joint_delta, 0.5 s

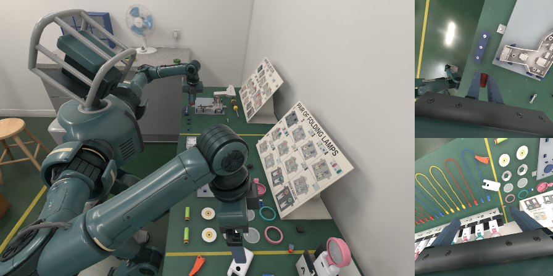R joints 138 61 -109 87 -76 102 -150, 467 -389 288, 25 -2 -97, 9 100 0, 110. L joints 123 94 -107 113 89 -111 -63, 318 484 107, -6 13 -99, 99 16 -4, 16. Torso joints 262. Base. Camera 385 -626 695, 2 79 -61, 100 0 4

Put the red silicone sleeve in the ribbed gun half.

R500501500501500499500500 L500499500500500500500497 B498505519
